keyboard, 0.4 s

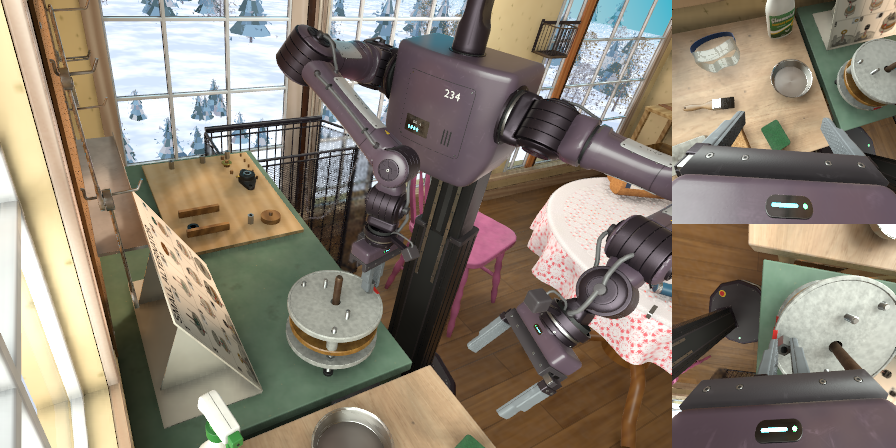R 150 680 760, 0 100 1, -75 1 -66, 16. L 303 577 456, -56 83 -8, -13 0 99, 110. Base. Camera 836, 6 57 82, 99 -11 0

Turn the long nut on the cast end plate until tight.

R> e50 x16
